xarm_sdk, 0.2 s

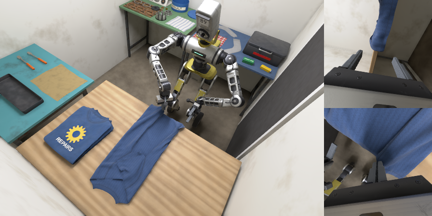R 537 -11 828, 7 8 -99, 77 -64 0, 3. L 454 170 765, 100 -1 0, 0 0 -100, 86. Base. Camera 1217 326 1841, -53 -28 -80, -55 83 8
right.set_servo_cartesian([537.2, -11.1, 827.9, -180.0, -6.1, 50.2])
right.set_gripper_position(23)
left.set_servo_cartesian([453.8, 170.2, 764.9, -90.0, 0.0, -90.4])
left.set_gripper_position(664)
base.move(0.0, 0.0, 0.0)

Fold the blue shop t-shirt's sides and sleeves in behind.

right.set_servo_cartesian([536.9, -10.1, 825.8, -180.0, -6.1, 50.5])
right.set_gripper_position(40)
left.set_servo_cartesian([453.6, 170.3, 765.0, -90.0, -0.1, -90.4])
base.move(0.2, 0.0, 0.0)
